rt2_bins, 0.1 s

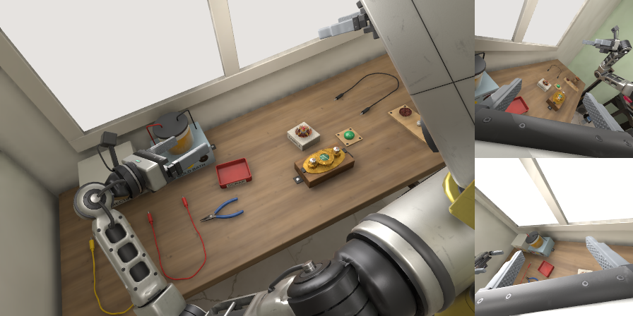R 477 -145 385, 77 51 -39, 43 -86 -28, 110. L 457 262 288, 30 -93 -21, -87 -36 34, 110. Base. Camera 4 308 737, 61 -20 -77, -49 -86 -16

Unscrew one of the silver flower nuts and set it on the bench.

0 127 140 112 135 155 125 0 128 128 128 128 128 128 0 128 128 128
